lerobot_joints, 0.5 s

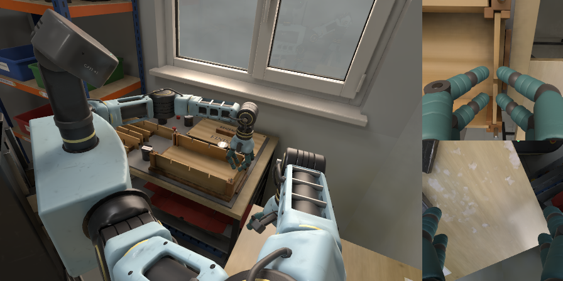R joints -3 122 12 126 -59 78 127, 364 -305 206, 0 0 -100, 0 100 0, 112, tips 19 -66 131, 19 66 131, -19 66 131, -19 -66 131. L joints 87 12 -85 64 -95 94 -8, 554 45 106, -1 1 -100, 51 -86 -2, 7, tips 19 12 130, 19 -12 130, -19 -12 131, -19 12 130. Torso joints 641. Base. Camera 35 -483 700, 49 67 -56, 83 -55 6
{"right_j1.pos": -3.5, "right_j2.pos": 121.6, "right_j3.pos": 12.5, "right_j4.pos": 125.9, "right_j5.pos": -59.5, "right_j6.pos": 78.0, "right_j7.pos": 127.2, "right_grip.pos": 100, "right_thumb_x.pos": 18.6, "right_thumb_y.pos": -65.8, "right_thumb_z.pos": 131.2, "right_index_x.pos": 18.6, "right_index_y.pos": 65.7, "right_index_z.pos": 131.2, "right_middle_x.pos": -18.6, "right_middle_y.pos": 65.7, "right_middle_z.pos": 131.2, "right_ring_x.pos": -18.6, "right_ring_y.pos": -65.7, "right_ring_z.pos": 131.2, "left_j1.pos": 86.6, "left_j2.pos": 11.7, "left_j3.pos": -84.7, "left_j4.pos": 63.7, "left_j5.pos": -95.1, "left_j6.pos": 93.6, "left_j7.pos": -7.7, "left_grip.pos": 7, "left_thumb_x.pos": 18.7, "left_thumb_y.pos": 11.9, "left_thumb_z.pos": 129.8, "left_index_x.pos": 18.6, "left_index_y.pos": -11.7, "left_index_z.pos": 130.4, "left_middle_x.pos": -18.6, "left_middle_y.pos": -11.6, "left_middle_z.pos": 130.9, "left_ring_x.pos": -18.6, "left_ring_y.pos": 11.8, "left_ring_z.pos": 130.4, "t1.pos": 641.2, "forward.pos": 0.0, "left.pos": 0.0, "turn_left.pos": 0.0}

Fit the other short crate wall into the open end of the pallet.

{"right_j1.pos": -3.4, "right_j2.pos": 121.5, "right_j3.pos": 12.4, "right_j4.pos": 126.0, "right_j5.pos": -59.5, "right_j6.pos": 78.1, "right_j7.pos": 127.1, "right_grip.pos": 100, "right_thumb_x.pos": 18.6, "right_thumb_y.pos": -65.8, "right_thumb_z.pos": 131.2, "right_index_x.pos": 18.6, "right_index_y.pos": 65.7, "right_index_z.pos": 131.2, "right_middle_x.pos": -18.6, "right_middle_y.pos": 65.7, "right_middle_z.pos": 131.2, "right_ring_x.pos": -18.6, "right_ring_y.pos": -65.7, "right_ring_z.pos": 131.2, "left_j1.pos": 85.8, "left_j2.pos": 34.8, "left_j3.pos": -82.5, "left_j4.pos": 91.0, "left_j5.pos": -93.1, "left_j6.pos": 96.0, "left_j7.pos": 12.9, "left_grip.pos": 12, "left_thumb_x.pos": 18.7, "left_thumb_y.pos": 14.1, "left_thumb_z.pos": 130.4, "left_index_x.pos": 18.6, "left_index_y.pos": -14.6, "left_index_z.pos": 130.4, "left_middle_x.pos": -18.6, "left_middle_y.pos": -14.6, "left_middle_z.pos": 130.9, "left_ring_x.pos": -18.6, "left_ring_y.pos": 14.7, "left_ring_z.pos": 130.4, "t1.pos": 641.2, "forward.pos": -0.1, "left.pos": 0.1, "turn_left.pos": 0.0}
